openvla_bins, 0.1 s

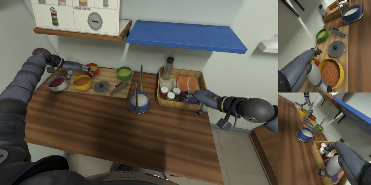R 247 63 520, -14 44 89, -54 -78 30, 59, tips 15 10 125, 24 84 126, 7 84 126, -10 40 66, -21 39 60. L -385 -95 721, 1 61 79, -88 38 -29, 96, tips 15 27 114, 21 -120 114, 4 -121 116, -12 -121 112, -28 -118 91. Base. Head 8 52. Camera 597, 0 -62 -79

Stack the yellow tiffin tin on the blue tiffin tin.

128 128 128 128 128 128 157 128 128 128 128 128 128 128 128 128 128 128 128 128 128 128 128 129 130 128 128 128 255 128 128 128 128 128 128 128 128 128 128 128 128 128 128 128 128 128 128 128 128
